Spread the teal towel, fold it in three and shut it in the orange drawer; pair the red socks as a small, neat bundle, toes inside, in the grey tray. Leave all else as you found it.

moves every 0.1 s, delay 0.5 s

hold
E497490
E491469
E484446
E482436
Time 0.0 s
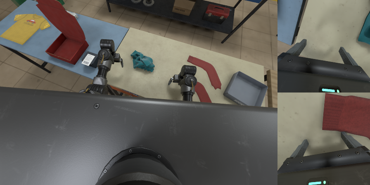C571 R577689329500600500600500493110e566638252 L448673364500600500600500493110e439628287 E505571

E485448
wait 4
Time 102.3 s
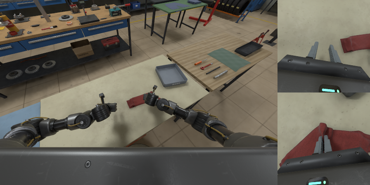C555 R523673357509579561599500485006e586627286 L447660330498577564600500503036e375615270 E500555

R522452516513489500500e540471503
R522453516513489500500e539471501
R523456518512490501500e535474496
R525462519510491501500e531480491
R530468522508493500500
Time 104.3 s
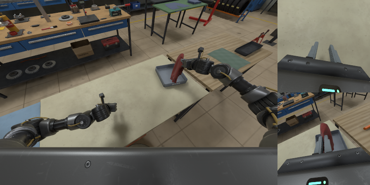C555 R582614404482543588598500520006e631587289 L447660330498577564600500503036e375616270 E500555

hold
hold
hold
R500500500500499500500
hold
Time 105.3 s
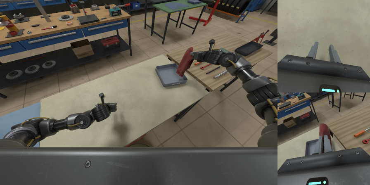C555 R602611418482543588598500520006e628582296 L447660330498577564600500503036e375616269 E500555

hold
hold
hold
hold
hold
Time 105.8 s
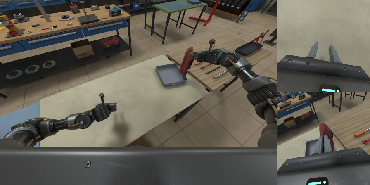C555 R602611418481543588598500521006e628581296 L447660330498577564600500503036e375616269 E500555

hold
hold
hold
hold
hold
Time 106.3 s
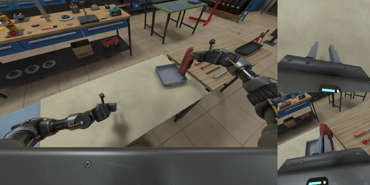C555 R602611418481543588598500521006e628581296 L447660330498577564600500503036e375616269 E500555

R498518500496499499500
R495536500492498498500
R490541499492499498500
R486534498494500499490
R481528495496500499500e491509504
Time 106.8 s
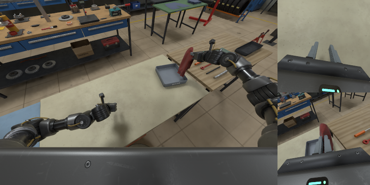C555 R602611418481543588598500521006e628581296 L447660330498577564600500503036e375616269 E500555

R478523493497501499500e493509501
R475520493498501500500e492511501
R473520493497500500500e491511502
R471521493497500499500e490510503
R471522493497499499500
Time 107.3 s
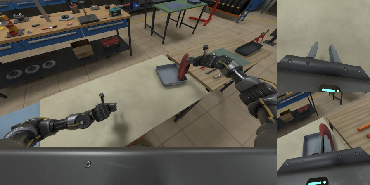C555 R598626418481552583598500522005e623585298 L447660330498577564600500503036e375616269 E500555

R470523493497498499500
R470523492497498499500
R470523493497498499500
R469525492496497500500
R469526492496497500500
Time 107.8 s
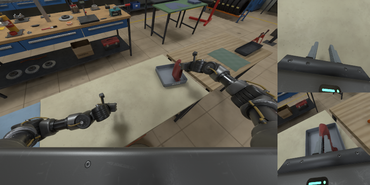C555 R586637415483557581598500521005e619590300 L447660330498577564600500503036e375616270 E500555

R470525492497497499500
R471523493498497499500
R474521493498497499500
R482513495
R491505498499500500500
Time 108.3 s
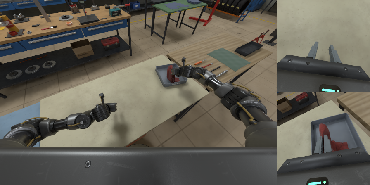C555 R570650411481562576597500524005e611597301 L447660330498577564600500503036e375616270 E500555

R510495502500501500500
R525486506500503500500
R535483508500503500500e516486500
R536486508500503501500e515486500
R538495508501502500500e512491498
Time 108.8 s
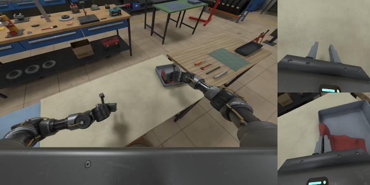C555 R557661407478565573596500528005e603602303 L447660330498577564600500503036e375616270 E500555

R537502508501502500500e507495498
R536510507501502500500e503499499
R533516506501502500500e498502500
R529521505501502500500e494505501
R525522504501503500500e490506503
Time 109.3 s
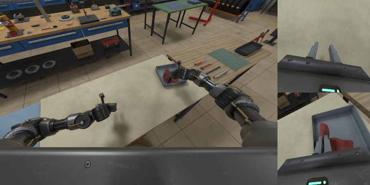C555 R568655410482565574597500524005e608598303 L447660330498577564600500503036e375616270 E500555

R523523503501504500500e487506504
R520521503501504500500e484505506
R513514502e488504505
Re495502502
R501500500500501500500
